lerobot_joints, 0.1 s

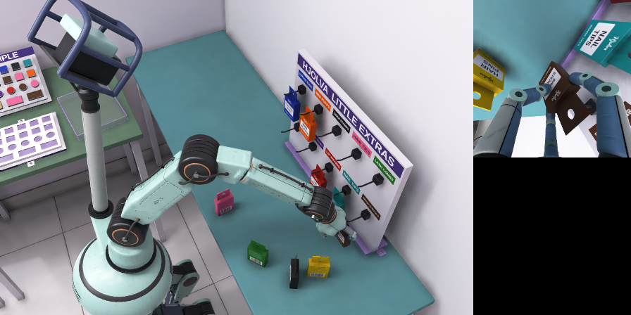R joints 31 24 86 28 41 -48, 555 -270 954, 43 1 -90, 90 0 43, 46, tips 0 -10 147, 38 18 147, -38 18 148. Torso joints 185. Base. Camera -35 -839 2231, 26 59 -76, 91 -42 -2
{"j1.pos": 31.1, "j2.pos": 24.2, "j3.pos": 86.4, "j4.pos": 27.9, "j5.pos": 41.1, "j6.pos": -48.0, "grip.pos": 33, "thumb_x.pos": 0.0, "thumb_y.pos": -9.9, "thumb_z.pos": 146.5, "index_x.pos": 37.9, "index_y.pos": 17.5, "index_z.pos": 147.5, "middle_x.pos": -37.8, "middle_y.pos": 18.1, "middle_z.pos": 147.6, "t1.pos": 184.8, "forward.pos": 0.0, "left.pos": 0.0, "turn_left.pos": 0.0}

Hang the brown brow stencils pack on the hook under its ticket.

{"j1.pos": 30.7, "j2.pos": 25.0, "j3.pos": 85.6, "j4.pos": 28.1, "j5.pos": 40.8, "j6.pos": -47.8, "grip.pos": 22, "thumb_x.pos": 0.0, "thumb_y.pos": -9.9, "thumb_z.pos": 146.5, "index_x.pos": 22.9, "index_y.pos": 15.0, "index_z.pos": 144.6, "middle_x.pos": -22.1, "middle_y.pos": 15.3, "middle_z.pos": 144.6, "t1.pos": 184.8, "forward.pos": 0.0, "left.pos": 0.0, "turn_left.pos": 0.0}
